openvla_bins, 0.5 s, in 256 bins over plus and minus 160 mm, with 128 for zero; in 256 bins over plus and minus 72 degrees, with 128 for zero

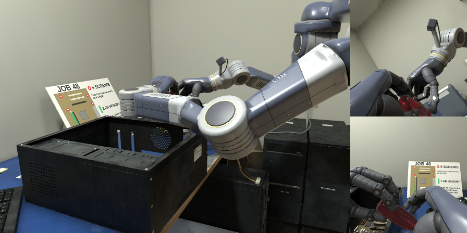R 10 -47 969, -59 79 -18, -74 -45 50, 47, tips 15 16 125, 24 78 125, 6 78 125, -10 40 66, -22 39 60. L -5 -61 926, 32 38 87, -22 92 -32, 22, tips 16 -30 124, 21 -66 125, 4 -68 125, -13 -59 120, -28 -65 109. Base. Camera 411, -2 -97 -24

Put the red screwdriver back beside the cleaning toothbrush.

128 128 128 128 128 128 74 128 134 128 128 122 128 128 123 128 128 128 128 128 128 128 128 128 128 128 128 128 18 126 128 128 128 128 128 128 128 128 128 128 128 128 128 128 128 128 128
